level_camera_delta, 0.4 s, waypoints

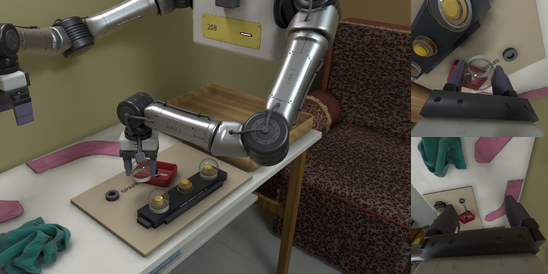R -453 400 844, 0 100 0, -76 0 65, 94. L -167 579 875, 0 100 0, -100 0 0, 54. Base. Camera 683, 0 48 88, 100 -1 0

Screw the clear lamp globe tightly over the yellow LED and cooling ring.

R501501500 L585493494501450499498 B500500500
